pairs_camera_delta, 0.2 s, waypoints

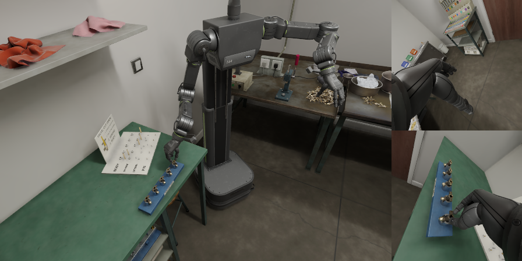R -113 148 1092, 6 77 64, -81 41 -42, 3, tips 12 28 104, 13 51 105, 5 37 61, -8 34 53, -18 33 48. L 612 -142 1001, 6 77 64, -44 -55 71, 81, tips 13 10 103, 18 -89 104, 3 -90 105, -11 -90 102, -24 -88 86. Base. Camera 880, -6 -77 -64

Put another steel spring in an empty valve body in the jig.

R: grip=+1 thumb thumb_x=+0 thumb_y=-1 thumb_z=+0 index index_x=+0 index_y=+1 index_z=+0 middle middle_x=+0 middle_y=+0 middle_z=+1 ring ring_x=+0 ring_y=+0 ring_z=+2 little little_x=+1 little_y=+0 little_z=+2 | L: position x=+0 y=+0 z=+0 | base forward=+0 left=+0 turn_left=+0.0
